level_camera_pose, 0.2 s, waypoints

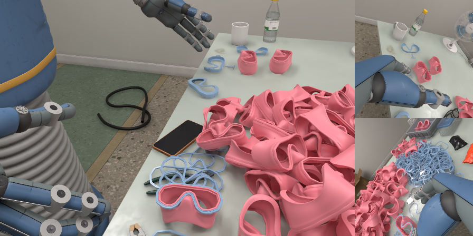R -162 313 371, 71 42 56, 39 42 -82, 154, tips 26 -17 196, 37 167 199, 7 168 200, -22 168 194. L 62 363 1095, 57 53 -62, -47 -41 -78, 129, tips 104 -40 191, 41 -196 184, 7 -193 196, -23 -181 190. Camera 537, -1 55 84, 100 2 0
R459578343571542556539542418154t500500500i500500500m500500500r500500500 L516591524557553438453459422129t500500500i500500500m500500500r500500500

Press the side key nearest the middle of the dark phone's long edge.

L515591524557553438453459422051t495379430i506471475m501454472r494455472
